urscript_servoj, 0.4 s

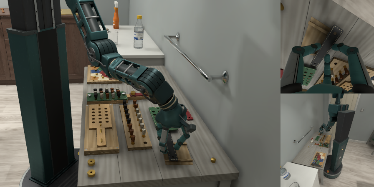R joints 23 33 60 33 -71 121, 584 -149 36, 0 0 -100, -85 -52 0, 33, tips 0 -29 153, 20 11 152, -19 11 152. Torso joints 656. Base. Camera 821 -853 576, -40 81 -43, 89 46 5
servoj([0.3946, 0.5827, 1.0551, 0.5786, -1.2389, 2.1173])
rq_move(198)
set_thumb([0.000, -0.029, 0.153])
set_index([0.020, 0.011, 0.152])
set_middle([-0.019, 0.011, 0.152])
set_torso([0.656])
set_base([0.000, 0.000, 0.0000])

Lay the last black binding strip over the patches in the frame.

servoj([0.3017, 0.4660, 1.4485, 0.5713, -1.5030, 2.2230])
rq_move(224)
set_thumb([0.000, -0.021, 0.151])
set_index([0.017, 0.007, 0.151])
set_middle([-0.016, 0.005, 0.149])
set_base([0.000, 0.000, -0.0006])
